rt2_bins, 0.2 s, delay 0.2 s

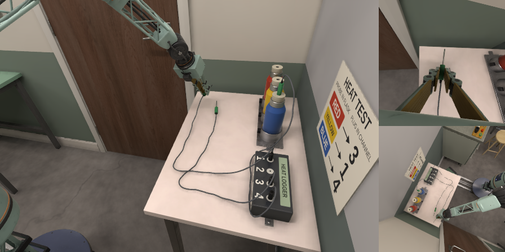R 710 870 95, 25 43 -87, 96 -22 16, 16. Camera 945 -158 731, -24 73 -64, 96 26 -7

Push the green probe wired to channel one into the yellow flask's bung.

0 146 122 161 111 101 165 255
